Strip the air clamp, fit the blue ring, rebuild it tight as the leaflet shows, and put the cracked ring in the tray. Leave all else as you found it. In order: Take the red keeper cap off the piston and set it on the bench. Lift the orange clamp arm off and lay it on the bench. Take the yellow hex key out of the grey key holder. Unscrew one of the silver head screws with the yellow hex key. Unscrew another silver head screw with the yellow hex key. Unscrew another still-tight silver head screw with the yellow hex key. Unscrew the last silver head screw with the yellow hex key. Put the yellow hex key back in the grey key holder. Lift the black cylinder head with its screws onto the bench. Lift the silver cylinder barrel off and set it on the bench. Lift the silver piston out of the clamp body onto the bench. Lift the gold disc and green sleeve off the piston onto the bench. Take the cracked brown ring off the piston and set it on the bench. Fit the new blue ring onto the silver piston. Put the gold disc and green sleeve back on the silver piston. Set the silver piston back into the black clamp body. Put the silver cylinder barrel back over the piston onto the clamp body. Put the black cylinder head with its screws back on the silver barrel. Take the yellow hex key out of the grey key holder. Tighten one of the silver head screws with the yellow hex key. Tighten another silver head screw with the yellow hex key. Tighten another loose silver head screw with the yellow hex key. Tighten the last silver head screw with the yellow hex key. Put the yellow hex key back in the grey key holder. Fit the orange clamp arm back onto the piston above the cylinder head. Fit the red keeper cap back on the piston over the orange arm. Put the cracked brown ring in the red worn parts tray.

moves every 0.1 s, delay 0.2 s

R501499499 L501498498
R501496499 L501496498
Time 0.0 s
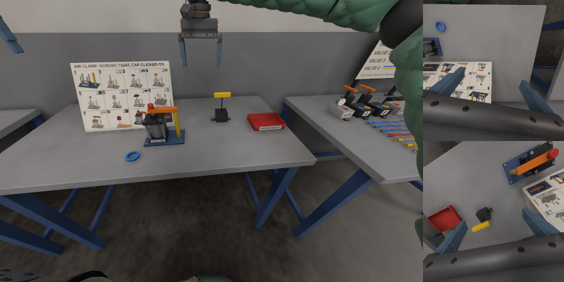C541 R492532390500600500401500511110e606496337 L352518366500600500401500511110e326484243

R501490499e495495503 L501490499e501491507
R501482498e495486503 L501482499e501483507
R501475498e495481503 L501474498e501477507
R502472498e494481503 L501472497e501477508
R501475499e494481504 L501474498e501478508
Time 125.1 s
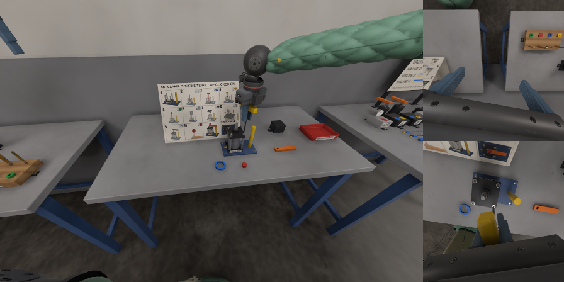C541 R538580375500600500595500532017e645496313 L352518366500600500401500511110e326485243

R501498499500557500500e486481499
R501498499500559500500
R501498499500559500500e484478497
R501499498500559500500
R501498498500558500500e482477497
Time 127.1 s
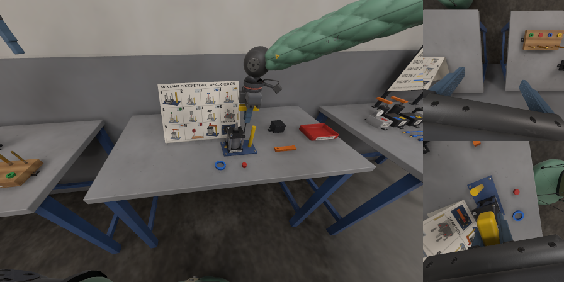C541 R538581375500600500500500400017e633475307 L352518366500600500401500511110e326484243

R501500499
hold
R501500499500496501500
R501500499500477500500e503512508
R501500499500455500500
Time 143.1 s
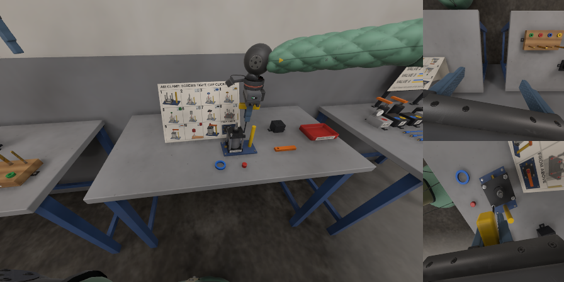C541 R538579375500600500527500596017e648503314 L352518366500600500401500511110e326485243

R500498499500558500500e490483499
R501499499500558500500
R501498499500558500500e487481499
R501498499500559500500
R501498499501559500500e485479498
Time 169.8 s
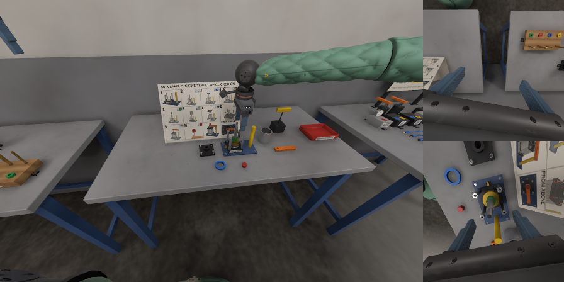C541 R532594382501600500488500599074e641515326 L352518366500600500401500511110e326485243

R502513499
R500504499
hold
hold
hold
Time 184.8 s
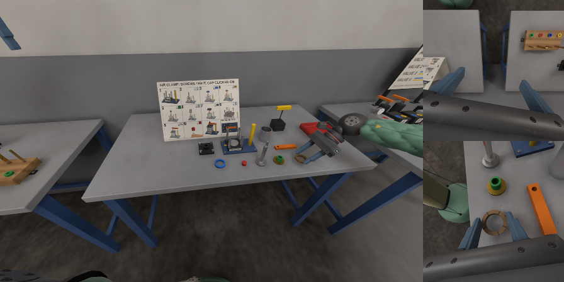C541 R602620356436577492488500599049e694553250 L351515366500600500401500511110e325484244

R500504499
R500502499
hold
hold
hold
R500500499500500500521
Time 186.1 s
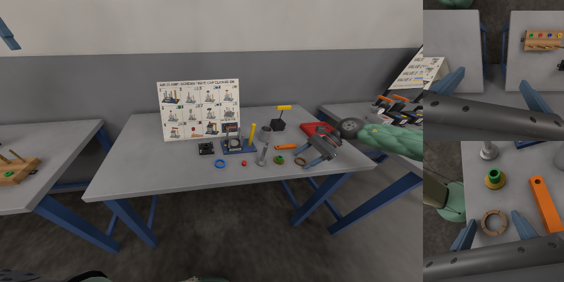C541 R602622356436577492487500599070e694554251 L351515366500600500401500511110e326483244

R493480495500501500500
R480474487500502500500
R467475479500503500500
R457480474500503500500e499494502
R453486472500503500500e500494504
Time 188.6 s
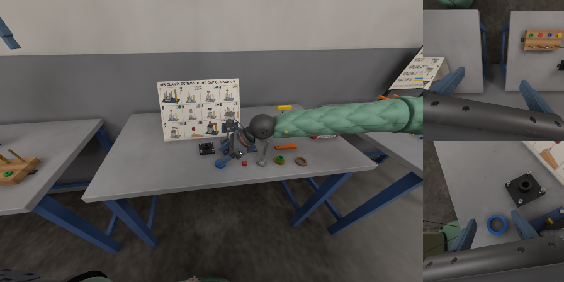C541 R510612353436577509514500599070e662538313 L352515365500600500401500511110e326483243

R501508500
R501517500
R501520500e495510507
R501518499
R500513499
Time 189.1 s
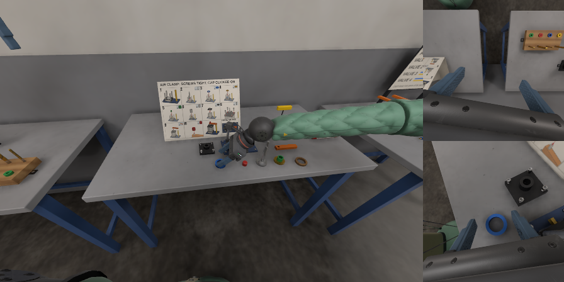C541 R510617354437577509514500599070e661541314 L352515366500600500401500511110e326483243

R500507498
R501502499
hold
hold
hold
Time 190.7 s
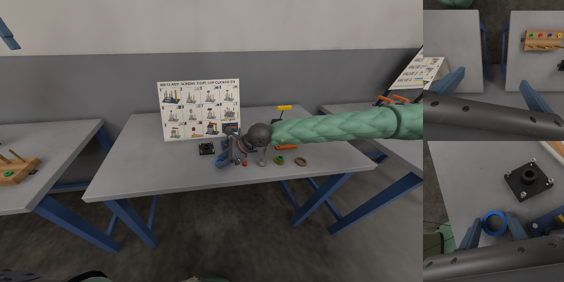C541 R510618353437577509514500599048e662542314 L351515366500600500401500511110e326483243

R527453500500496500500
R537457500500494500500
R544465500499493500500
R549471501499492500500e527507463
R552475502500491500500e523505464
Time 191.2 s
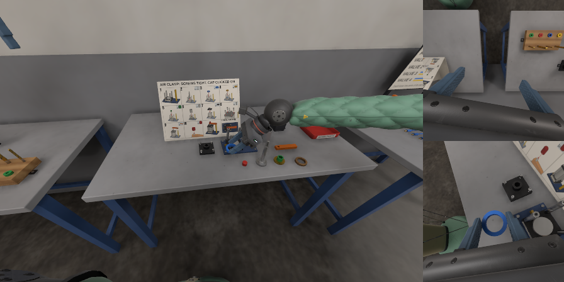C541 R525596354436577504506500600048e674537298 L352515366500600500401500511110e326483243

R552478501500491500500
R552481501500492500500
R546488501500493500500
R533500501499495500500
R520506500499496499500
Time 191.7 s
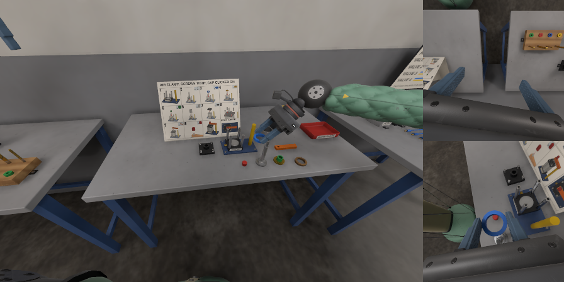C541 R553585355436576494490499599048e685541278 L351515366500600500401500511110e326484244

R509504500e500499500
hold
hold
hold
hold
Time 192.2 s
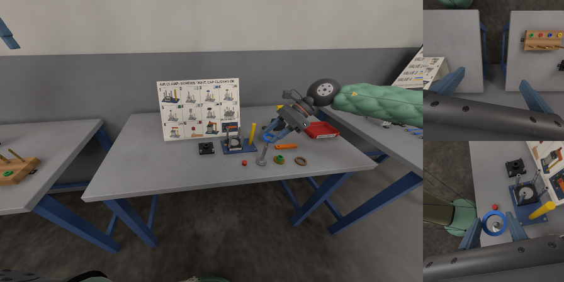C541 R556586355437577492487500599048e686541276 L351515366500600500401500511110e326483244

R502510499
R501521499
R500533499500501501500
R500539500
R501543499e498514507
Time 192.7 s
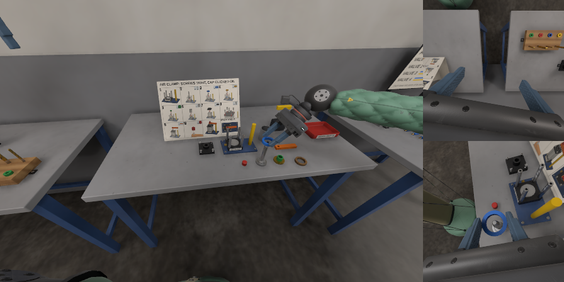C541 R556595355436577492488500599048e686544276 L351515366500600500401500511110e326483244

R501541499e497512508
R501533499e497511507
R501525498e497510507
R501511499
R501505499
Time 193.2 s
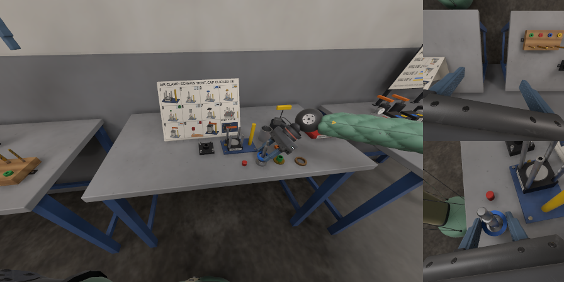C541 R556615355436576492488500599048e685551278 L351515366500600500401500511110e326484244

hold
hold
hold
hold
R501502499500499500500
R501506499
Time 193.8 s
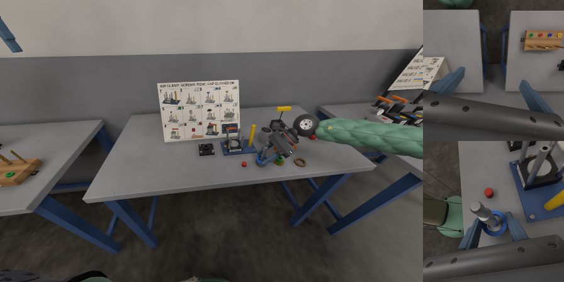C541 R556618355436576492488500599048e685553278 L351517366500600500401500511110e325484244

R501508499
R501507499
R501504499
hold
hold
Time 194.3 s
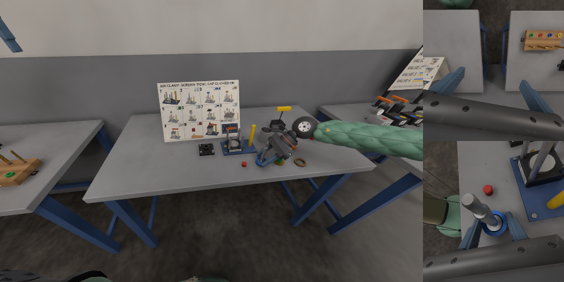C541 R556621355436576492487500599048e685554279 L351517366500600500401500511110e325484244

R500499499501500500522
hold
R501499499500500500500
hold
hold
hold
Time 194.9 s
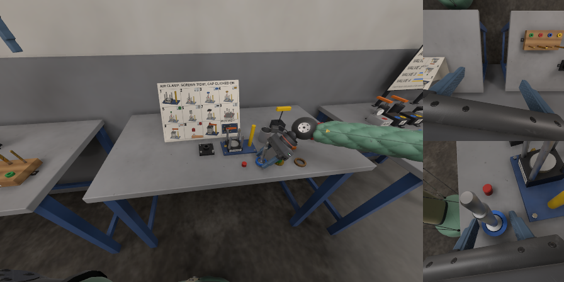C541 R556621355436577492487500599070e685554279 L351517366500600500401500511110e325484244

hold
R501494499
R503489499
R514484500
R527482502
R538487504e510497477
R542495504e508500479
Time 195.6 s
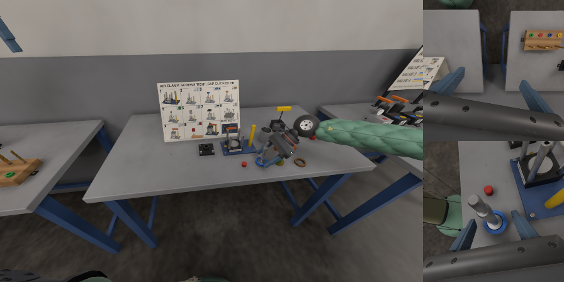C541 R560617356436577492487500599070e687553274 L351517366500600500401500511110e325484243

R537499503e506501483
R527501502
R514500501
hold
hold
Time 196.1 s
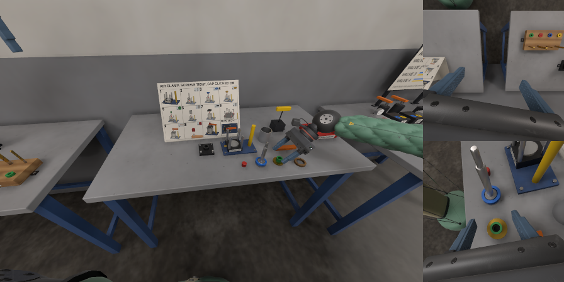C541 R577615358436576492487500599070e690553265 L351516366500600500401500511110e325484244

hold
hold
R501507499
R501516499
R500518499
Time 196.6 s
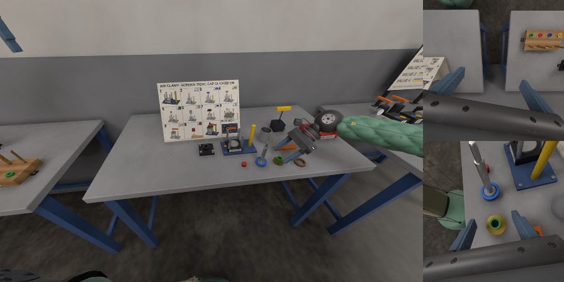C541 R578615358436577492487500599070e690553265 L351517366500600500401500511110e325484244

R500513499
R501509498
R501505498
hold
hold
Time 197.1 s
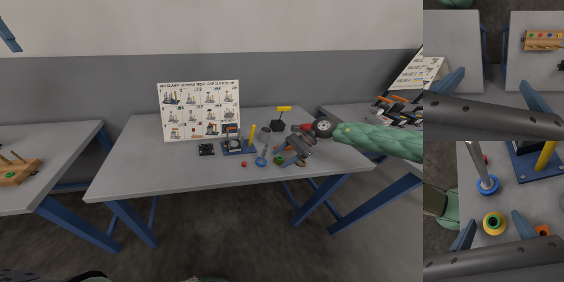C541 R578623358436577492487500599070e690556265 L351517366500600500401500511110e325484244

hold
R500499500500500500460
R500499500500500500460
R501499499500500500460
R501499499500500500460
R501499499500500500490
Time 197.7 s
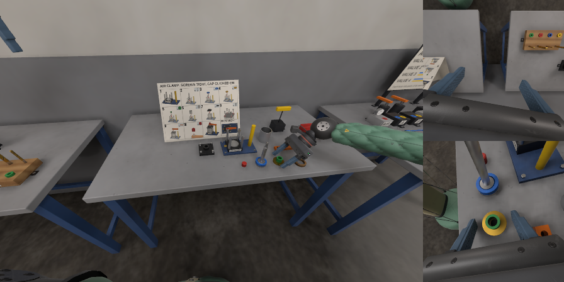C541 R578623358436577492487500599049e690556266 L351517366500600500401500511110e325484244

R501499499500500500490
R501496499501501500490
R500490499
R500478499500500500500
R499462498e499488502 Le502497506
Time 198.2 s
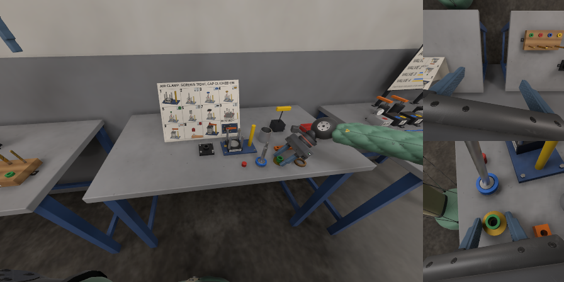C541 R578621358436577493488500599048e690555265 L351517366500600500401500511110e325484244

R496450498e499484502
R492446498e499484503
R485447497e496486510
R477448496e495484514
R468458496e491485523
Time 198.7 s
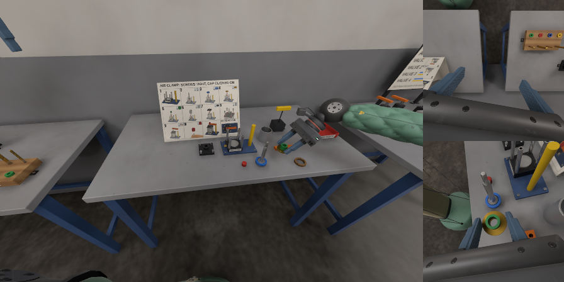C541 R573596357437577492488500599048e690548265 L351516366500600500401500511110e325484244

R460469495e489487528
R462485495e489490527
R477506496
R492513497
R499508498
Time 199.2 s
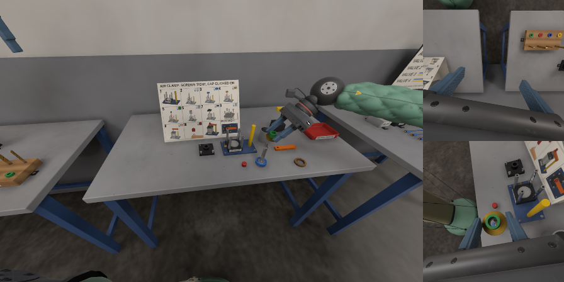C541 R557588355437577492488500599048e686542275 L351517366500600500401500511110e326484244

hold
hold
hold
R499500499
R499502498
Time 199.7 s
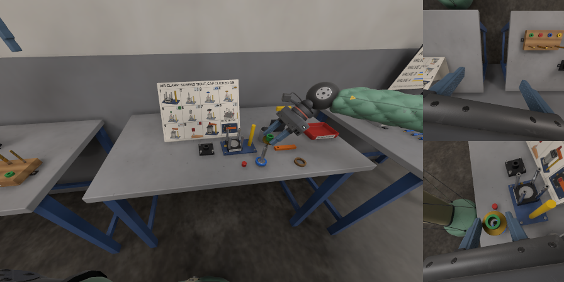C541 R556589355436577492488500599048e686543276 L351516366500600500401500511110e325484244

R500509498
R501517499
R501522499
R501524499
R501531499e498510506
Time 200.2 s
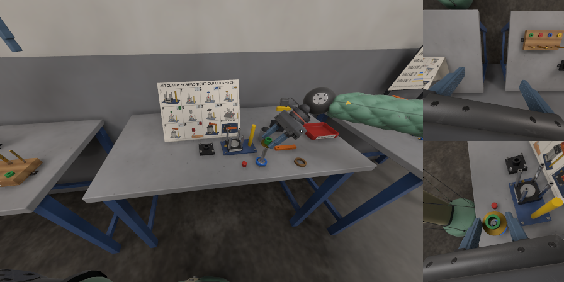C541 R556597355436577492488500599048e686546277 L351516366500600500401500511110e325484244

R501539499e498512506
R501541499e497513507 Le501497506
R501535499
R501521499
R501512498
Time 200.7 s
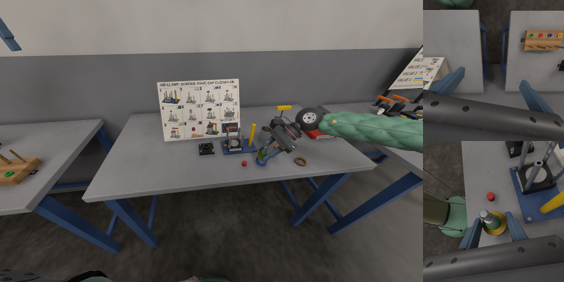C541 R556616355436577492487500599048e685552278 L351517366500600500401500511110e325484243

R501502499
hold
hold
R501499499500500500522
hold
hold
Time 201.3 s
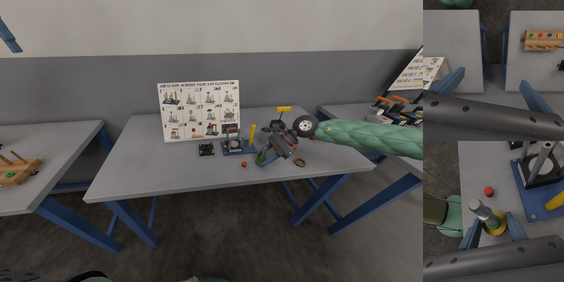C541 R556619355437577492488500599048e685553279 L351517366500600500401500511110e325484244

hold
hold
hold
R501492499500500499500
R501480500501500496500
R501474500502500491500
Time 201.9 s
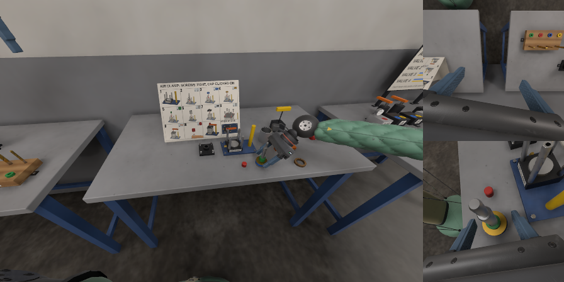C541 R556618355437577492488500599070e685553278 L351517366500600500401500511110e325484244

R501478499502500486500e491475516
R501486499502500482500
R502492500503500480500
R502497499503500480500
R503500499502500480500
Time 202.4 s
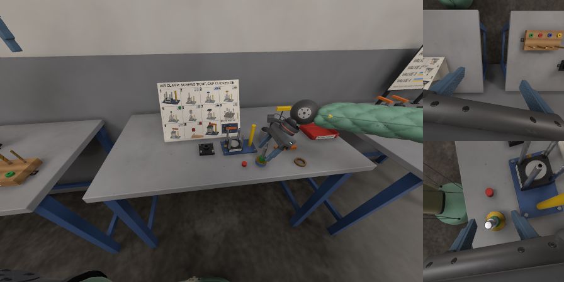C541 R557609356459591495488500599070e681541286 L351516366500600500401500511110e326484244

R503501499502500480500
R503501499503500481500e476478530
R502500499503500483500
R502500499502500487500
R502500499501500491500
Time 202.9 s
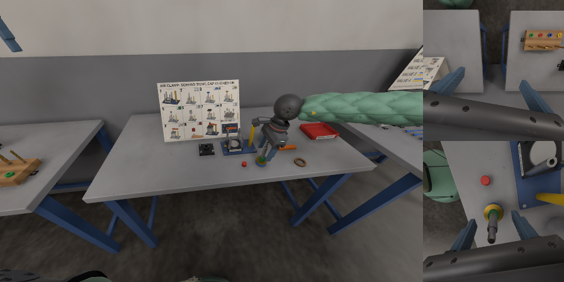C541 R558610356492600500488499599070e672530298 L351517366500600500401500511110e326484243

hold
hold
hold
hold
R500499499500500500460
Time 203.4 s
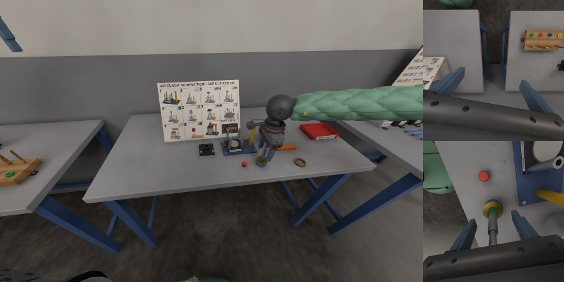C541 R558610356500600500488500599070e669528301 L351517366500600500401500511110e326484243

R500499499500500500460
R501499499500500500460
R501499499500500500460
R501499499500500500460
R501499498500500500471
hold
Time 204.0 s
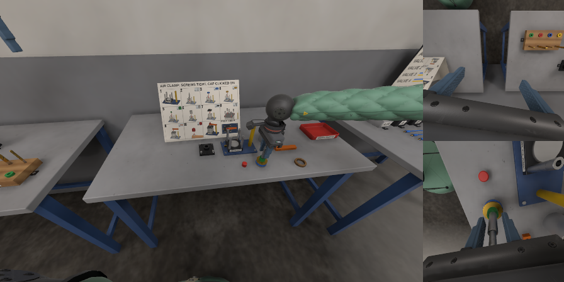C541 R558610356500600500488500599028e669528302 L351517366500600500401500511110e326484243

hold
R500495499
R500488499
R499474501
R497460503e495482500
